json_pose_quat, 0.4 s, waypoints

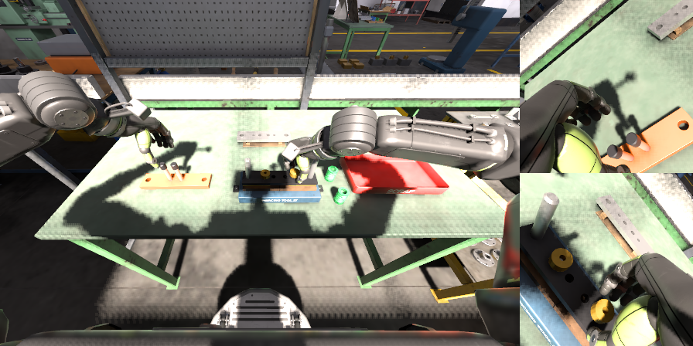R 431 -98 83, 0 0 -100, 93 38 0, 41, tips 15 18 124, 21 75 125, 4 75 125, -13 75 121, -27 77 109. L 459 268 129, 0 -7 -100, -100 5 0, 66, tips 15 -6 124, 21 -87 126, 4 -87 125, -12 -88 122, -28 -89 109. Base. Head 0 48. Camera 100 0 445, 67 0 -74, 0 -100 0
{"right": {"position": [0.431, -0.098, 0.083], "rotation": [0.002, -0.557, -0.830, 0.001], "gripper": 0.041, "thumb": [0.015, 0.018, 0.124], "index": [0.021, 0.075, 0.125], "middle": [0.004, 0.075, 0.125], "ring": [-0.013, 0.075, 0.121], "little": [-0.027, 0.077, 0.109]}, "left": {"position": [0.459, 0.268, 0.129], "rotation": [0.027, 0.688, -0.725, 0.025], "gripper": 0.066, "thumb": [0.015, -0.006, 0.124], "index": [0.021, -0.087, 0.126], "middle": [0.004, -0.087, 0.125], "ring": [-0.012, -0.088, 0.122], "little": [-0.028, -0.089, 0.109]}, "base": [0.000, 0.000, 0.000], "head": [0.002, 0.836]}

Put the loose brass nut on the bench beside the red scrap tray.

{"right": {"position": [0.431, -0.096, 0.083], "rotation": [0.001, -0.557, -0.830, 0.001], "gripper": 0.039, "thumb": [0.015, 0.021, 0.124], "index": [0.021, 0.073, 0.125], "middle": [0.004, 0.072, 0.125], "ring": [-0.013, 0.074, 0.121], "little": [-0.027, 0.075, 0.109]}, "left": {"position": [0.459, 0.269, 0.128], "thumb": [0.015, -0.007, 0.124], "middle": [0.004, -0.088, 0.125], "ring": [-0.012, -0.087, 0.122], "little": [-0.027, -0.089, 0.109]}, "head": [0.001, 0.834]}
